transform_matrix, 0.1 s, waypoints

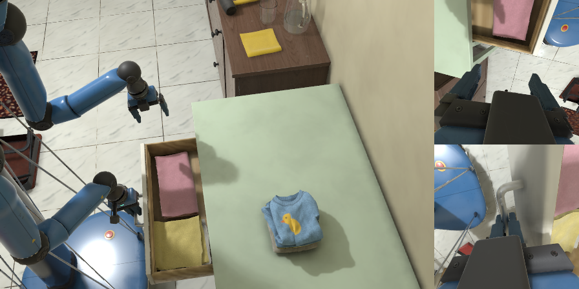R 286 -3 720, 27 0 -96, 96 0 27, 12. L 391 268 917, 17 0 -98, -98 1 -17, 94. Base. Camera 535 -806 2172, 4 58 -81, 99 -14 -5
right matrix: -0.005 0.964 0.266 0.286 1.000 0.005 0.000 -0.003 -0.001 0.266 -0.964 0.720; gripper: 0.012
left matrix: -0.012 -0.985 0.173 0.391 -1.000 0.012 -0.001 0.268 -0.001 -0.173 -0.985 0.917; gripper: 0.094
base: 0.000 0.000 0.000

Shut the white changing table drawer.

right matrix: 0.010 0.950 0.313 0.316 1.000 -0.009 -0.004 0.001 -0.001 0.313 -0.950 0.720; gripper: 0.000
left matrix: -0.012 -0.985 0.172 0.391 -1.000 0.012 -0.001 0.268 -0.001 -0.172 -0.985 0.917
base: 0.001 0.000 0.000
